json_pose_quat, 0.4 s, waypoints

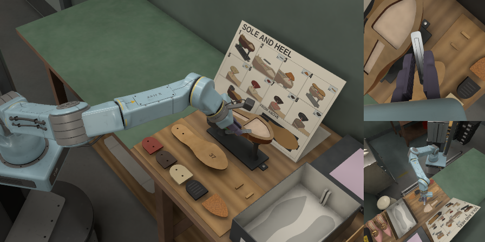R 773 14 174, 62 9 -78, 18 -98 2, 14. Base. Camera 752 -812 1073, -12 67 -73, 98 17 0
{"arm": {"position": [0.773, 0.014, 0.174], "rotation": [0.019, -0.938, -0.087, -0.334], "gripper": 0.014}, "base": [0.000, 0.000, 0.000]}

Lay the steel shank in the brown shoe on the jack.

{"arm": {"position": [0.769, 0.055, 0.182], "rotation": [-0.054, -0.928, 0.123, -0.348], "gripper": 0.012}}
